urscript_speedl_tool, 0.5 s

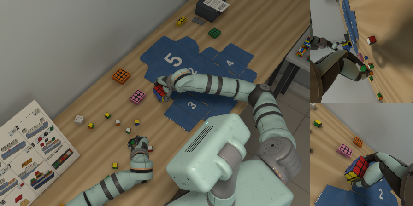R 25 1101 755, 0 100 0, -60 0 80, 50, tips 11 10 104, 20 72 105, 6 72 105. L -97 1129 540, -63 60 50, -63 -1 -78, 7, tips 14 -25 104, 14 -51 105, 6 -38 53. Base. Camera 1185, -1 84 54, 100 1 0

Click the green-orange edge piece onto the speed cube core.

speedl(in_tool([0.064, 0.006, 0.093, -0.04, 0.05, 0.06]), a=5) # right
rq_move(91) # right
set_thumb([-0.010, -0.086, 0.028]) # right
set_index([0.004, 0.046, 0.006]) # right
set_middle([0.002, 0.048, 0.012]) # right
speedl(in_tool([0.066, -0.160, -0.030, -0.04, -0.03, 0.02]), a=5) # left
rq_move(255) # left
set_thumb([0.000, 0.000, 0.000]) # left
set_index([0.000, 0.000, 0.000]) # left
set_middle([0.000, 0.000, 0.000]) # left
set_base([0.000, 0.000, 0.000])
